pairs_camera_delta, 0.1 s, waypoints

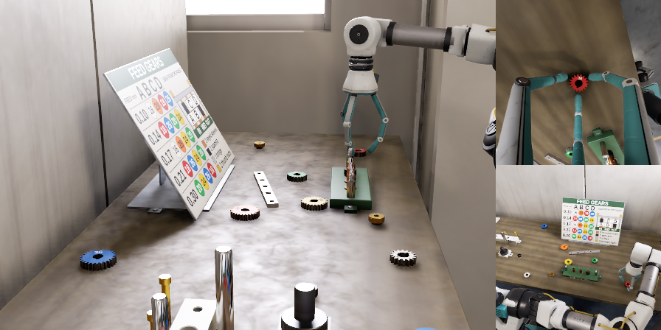R 282 -42 1609, 1 96 28, 41 25 -87, 50, tips 0 -32 199, 27 15 199, -27 16 199. Base. Camera 1324, -1 -96 -28

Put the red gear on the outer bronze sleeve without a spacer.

position x=+1 y=+7 z=+2 rotation rx=+0.4 ry=+0.0 rz=+0.1 grip=-1 thumb thumb_x=+0 thumb_y=+1 thumb_z=+0 index index_x=+0 index_y=+0 index_z=+0 middle middle_x=+1 middle_y=+0 middle_z=+0 | base forward=+0 left=+0 turn_left=+0.0
